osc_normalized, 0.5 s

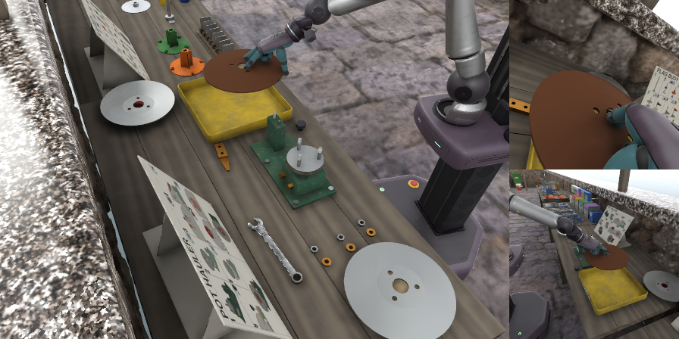R 642 -177 951, 18 10 -98, 97 -20 16, 78, tips 22 7 111, 10 115 119, 3 84 110, -10 40 61, -21 40 56. Base. Camera 916 858 1674, -16 -66 -73, -98 22 1

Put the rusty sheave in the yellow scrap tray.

[0.090, -0.188, -0.470, 0.060, 0.120, -0.343, -0.31, 0.000, 0.000, 0.000, 0.000, 0.000, 0.000, 0.000, 0.000, 0.000, 0.000, 0.000, 0.000, 0.000, 0.000, 0.000, 0.000, 0.000, 0.000]
